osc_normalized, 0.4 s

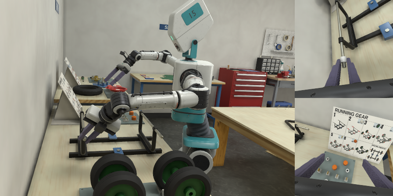R 579 -144 241, 59 39 -71, 55 -84 0, 128. L 455 603 136, 61 -36 -71, -79 -35 -50, 20. Base. Camera 105 1524 533, 12 -97 -22, -99 -14 8

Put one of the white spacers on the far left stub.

[0.000, 0.000, 0.000, 0.000, 0.000, 0.000, -1.00, 0.110, -0.247, 0.000, 0.000, 0.000, 0.000, 1.00, 0.000, 0.000, 0.000]
